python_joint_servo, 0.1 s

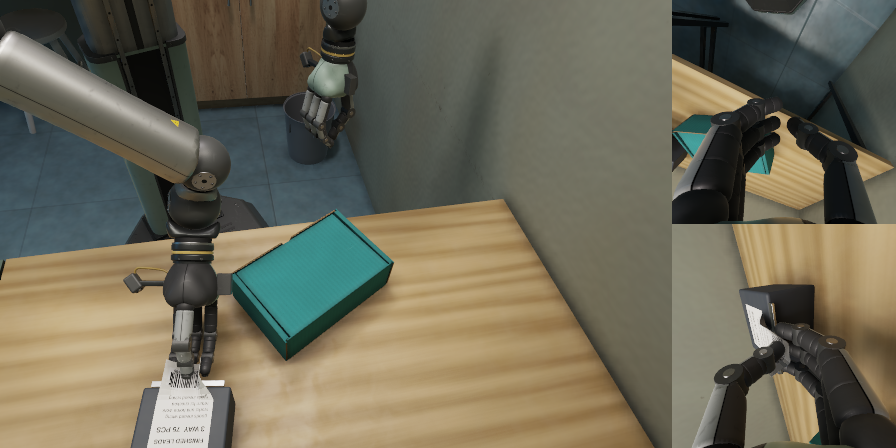R joints 84 11 -127 79 -67 -52 21, 680 -211 879, 69 -44 -57, -47 32 -82, 0, tips 0 -8 144, 23 0 145, 0 8 147, -23 0 145. L joints 90 55 -103 129 -70 -13 72, 425 199 954, 14 -14 -98, 1 99 -14, 6, tips 0 12 145, 23 -11 147, 0 -11 147, -23 -10 146. Torso joints 804. Base. Camera 968 -220 1515, -48 41 -77, 57 82 9
right.servo_j([1.467, 0.200, -2.221, 1.373, -1.177, -0.914, 0.363])
right.gripper.move(0.000)
right.move_thumb(0.000, -0.008, 0.144)
right.move_index(0.023, 0.000, 0.145)
right.move_middle(0.000, 0.008, 0.147)
right.move_ring(-0.023, 0.000, 0.145)
left.servo_j([1.579, 0.965, -1.802, 2.260, -1.216, -0.233, 1.250])
left.gripper.move(0.006)
left.move_thumb(0.000, 0.012, 0.145)
left.move_index(0.023, -0.011, 0.147)
left.move_middle(0.000, -0.011, 0.147)
left.move_ring(-0.023, -0.010, 0.146)
torso.move(0.804)
base.move(0.000, 0.000, 0.000)

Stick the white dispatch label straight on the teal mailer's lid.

right.servo_j([1.466, 0.201, -2.221, 1.373, -1.176, -0.913, 0.362])
right.move_thumb(0.000, -0.001, 0.141)
right.move_index(0.023, -0.001, 0.144)
right.move_middle(0.000, 0.001, 0.144)
right.move_ring(-0.023, -0.001, 0.144)
left.move_thumb(0.000, 0.013, 0.144)
left.move_index(0.023, -0.012, 0.147)
left.move_middle(0.000, -0.011, 0.146)
left.move_ring(-0.023, -0.011, 0.146)
